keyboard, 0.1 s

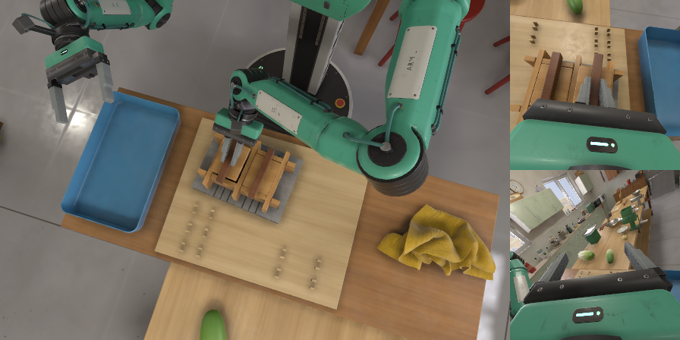R -342 646 276, 25 7 -97, -90 38 -20, 110. L -82 901 238, -28 72 -64, -92 0 40, 17. Camera 1051, -2 97 22, 100 2 0

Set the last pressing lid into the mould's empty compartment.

L> f1 x17
